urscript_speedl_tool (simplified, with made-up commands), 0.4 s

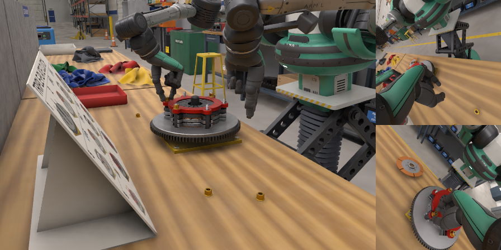R -61 221 903, 1 100 -1, 82 0 57, 4, tips 15 33 125, 16 60 125, 7 45 63, -10 43 56, -22 42 51. L 126 181 626, 0 100 0, -29 0 -96, 9, tips 15 -30 124, 15 -64 125, 6 -43 74, -10 -40 66, -21 -39 59. Base. Camera 342, 0 32 95, 100 1 0

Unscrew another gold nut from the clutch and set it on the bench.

right: speedl(in_tool([0.002, -0.003, 0.000, 0.02, 0.01, 1.79]), a=5)
right: rq_move(231)
right: set_thumb([0.001, -0.009, 0.001])
right: set_index([-0.001, 0.005, 0.000])
right: set_middle([0.000, -0.001, 0.003])
right: set_ring([0.001, -0.001, 0.005])
right: set_little([0.000, -0.001, 0.004])
left: speedl(in_tool([0.000, 0.000, 0.000, 0.00, 0.00, 0.00]), a=5)
left: rq_move(232)
left: set_thumb([0.000, 0.000, 0.000])
left: set_index([0.000, 0.000, 0.000])
left: set_middle([0.000, 0.000, 0.000])
left: set_ring([0.000, 0.000, 0.000])
left: set_little([0.000, 0.000, 0.000])
set_base([0.000, 0.000, 0.000])
